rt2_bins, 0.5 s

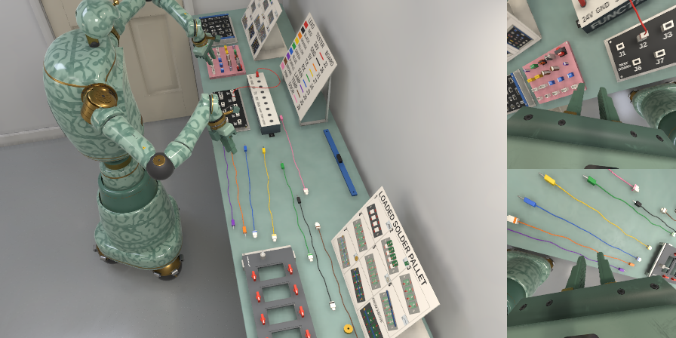R 495 -306 173, 28 -19 -94, 55 -77 32, 22. L 492 310 170, 29 19 -94, -54 -78 -32, 26. Base. Camera 411 -1612 1448, 9 68 -73, 98 -17 -5

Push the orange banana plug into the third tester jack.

0 128 128 128 128 128 128 204 128 128 128 128 128 128 195 117 53 126
